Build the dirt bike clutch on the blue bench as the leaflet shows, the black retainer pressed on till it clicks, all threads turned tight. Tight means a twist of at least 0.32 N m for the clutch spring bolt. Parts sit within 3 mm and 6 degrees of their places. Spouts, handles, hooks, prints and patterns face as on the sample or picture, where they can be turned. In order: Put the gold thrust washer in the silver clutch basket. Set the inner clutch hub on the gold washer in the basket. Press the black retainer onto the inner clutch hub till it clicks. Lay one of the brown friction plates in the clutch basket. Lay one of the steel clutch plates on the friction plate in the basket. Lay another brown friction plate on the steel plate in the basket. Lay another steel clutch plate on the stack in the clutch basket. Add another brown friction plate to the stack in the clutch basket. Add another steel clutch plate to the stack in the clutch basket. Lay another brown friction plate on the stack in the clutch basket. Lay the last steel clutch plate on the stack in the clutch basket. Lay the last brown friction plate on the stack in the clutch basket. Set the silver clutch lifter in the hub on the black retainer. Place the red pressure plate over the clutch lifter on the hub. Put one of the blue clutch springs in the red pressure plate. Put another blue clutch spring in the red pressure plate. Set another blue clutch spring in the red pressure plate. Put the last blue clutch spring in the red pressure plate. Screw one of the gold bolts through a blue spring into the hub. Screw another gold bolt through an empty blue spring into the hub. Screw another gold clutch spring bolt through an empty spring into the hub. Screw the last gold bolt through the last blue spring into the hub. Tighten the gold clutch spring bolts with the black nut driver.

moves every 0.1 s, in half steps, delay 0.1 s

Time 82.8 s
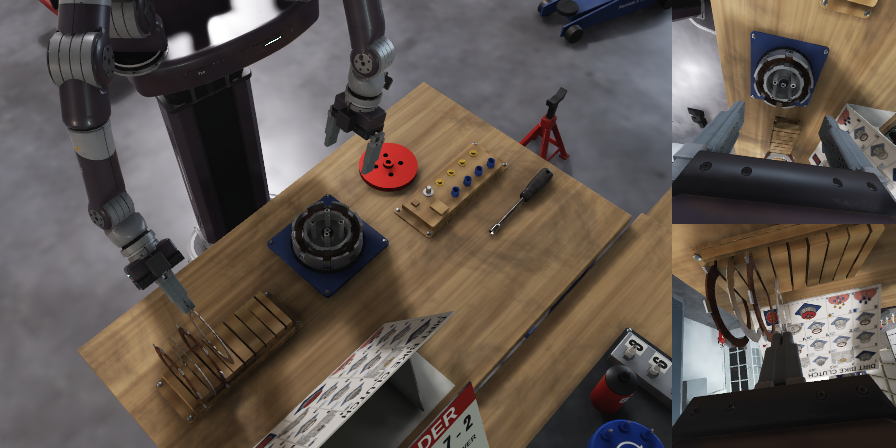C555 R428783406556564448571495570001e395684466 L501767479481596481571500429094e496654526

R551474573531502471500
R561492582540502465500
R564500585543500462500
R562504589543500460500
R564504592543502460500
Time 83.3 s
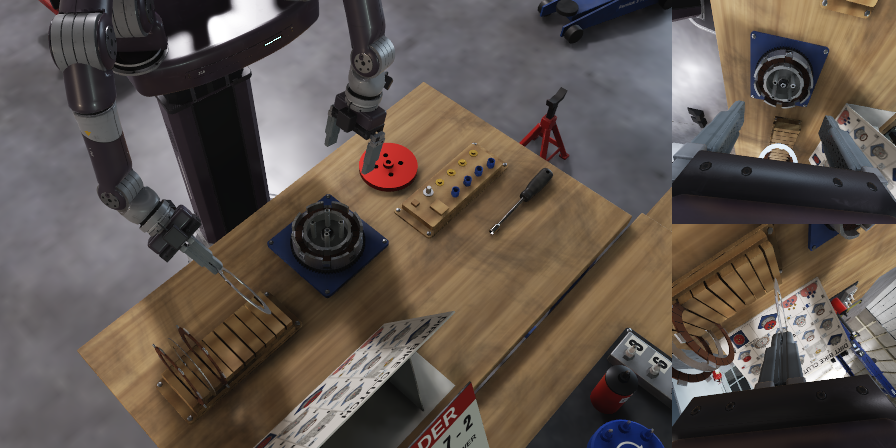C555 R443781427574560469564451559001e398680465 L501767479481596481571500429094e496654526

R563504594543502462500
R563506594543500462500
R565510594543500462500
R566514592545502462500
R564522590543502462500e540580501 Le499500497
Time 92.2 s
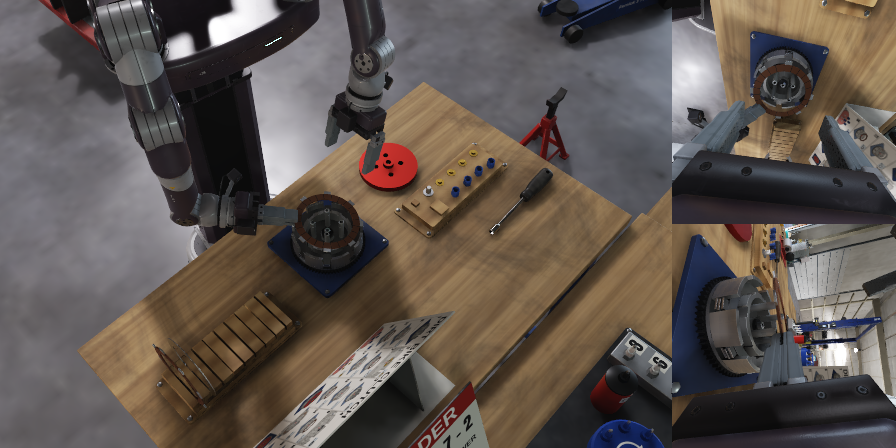C555 R474805468599517500517401500002e416726467 L501767479481596480571500429094e496654526

hold
hold
hold
R499502502
R499506502
R497508501
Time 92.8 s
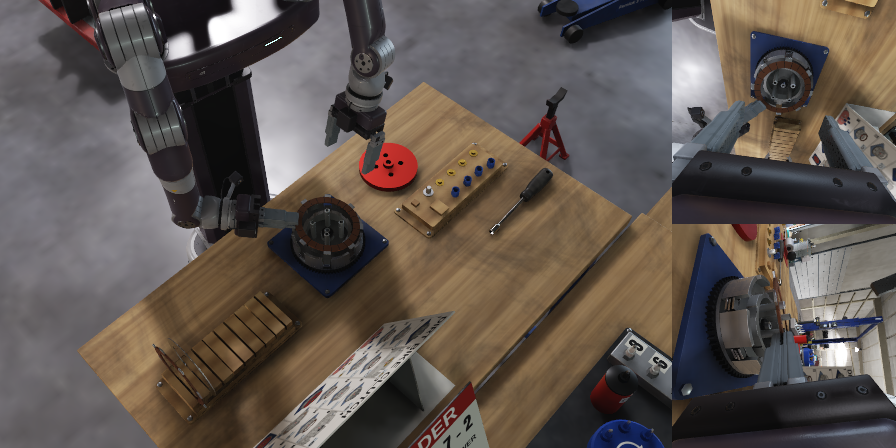C555 R474807468598518500518402500002e416728467 L501767479481596481571500429094e496654526

R497508501
R499510502497500501500
R499510502
R499510502
R499510502
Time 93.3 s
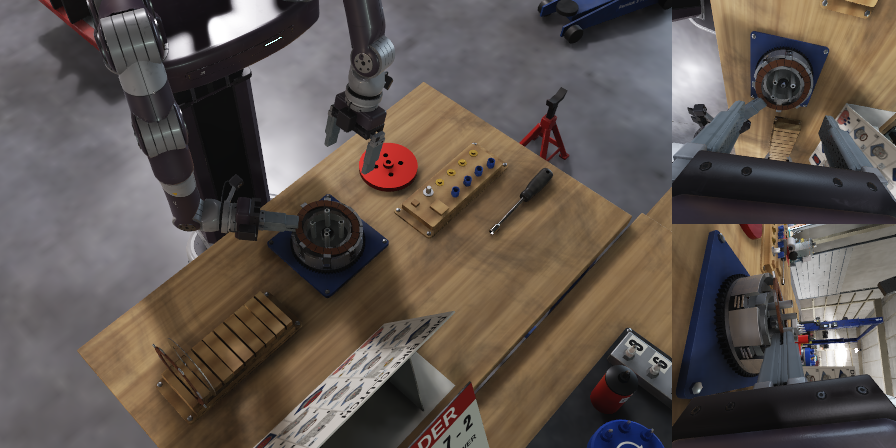C555 R474810468598518499518402501002e416731468 L501767479481596481571500429094e496654526

hold
hold
hold
R499498502500500500510
hold
hold
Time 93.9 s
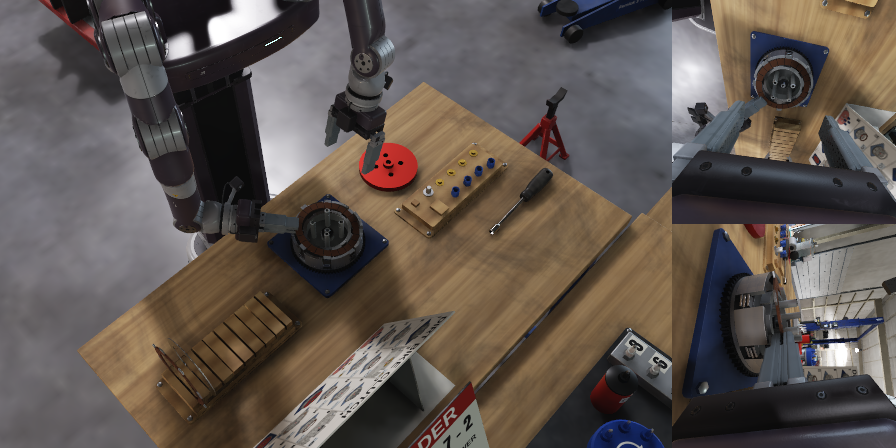C555 R474811468598518499518402501012e416732468 L501767479481596481571500429094e496654526

hold
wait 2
R482496502
R465492503
R453488503e455490495 Le499500502
R444482498497500501500
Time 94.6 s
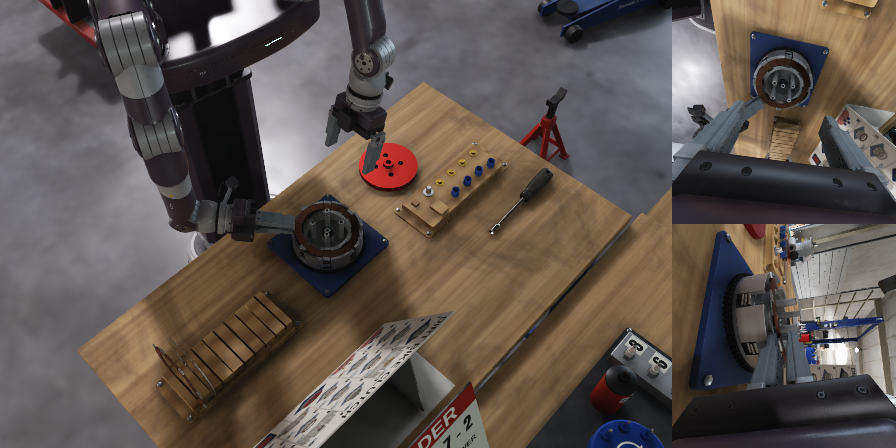C555 R469810468598518499518402501012e410730466 L501767479481596481571500429094e496654526

R431474474483500513500
R419470447467500527503
R410468429456498536500
R410470423453498539500
R412472419453498539500
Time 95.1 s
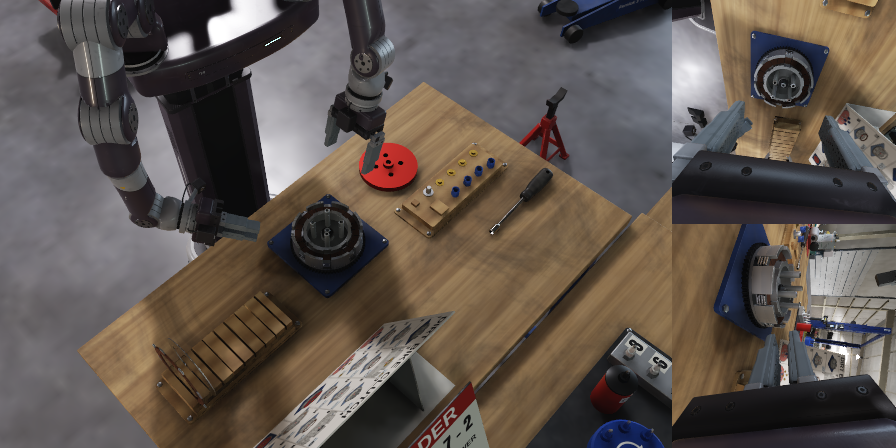C555 R448803455593536492537411525015e392711462 L501767479481596481571500429094e496654526

R414472411452498541500e464424513 Le499500502
R417476402452498543500e475438517 Le499502504
R424482394452498541500
R431488387452500541500
R438490384450500540503
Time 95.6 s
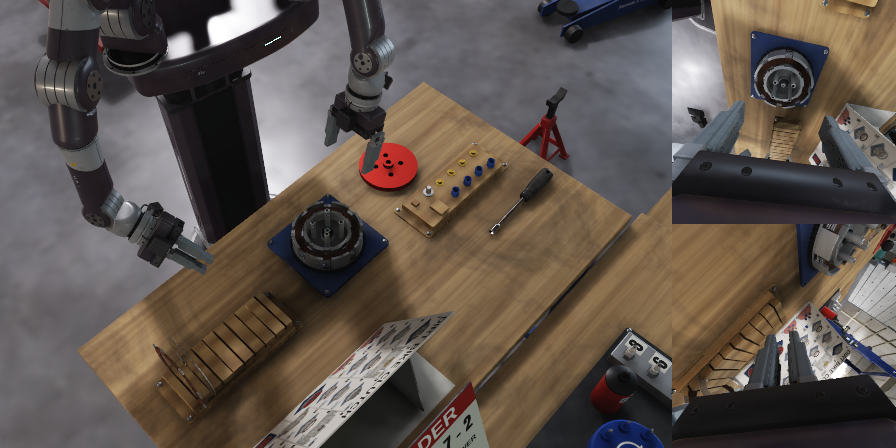C555 R427797428576559472562448559015e385697465 L501767479481596481571500429094e496654526

R442490381450500540500
R443490388455500539500
R456490413464500530500
R470490439474500521500
R484492467485502512500
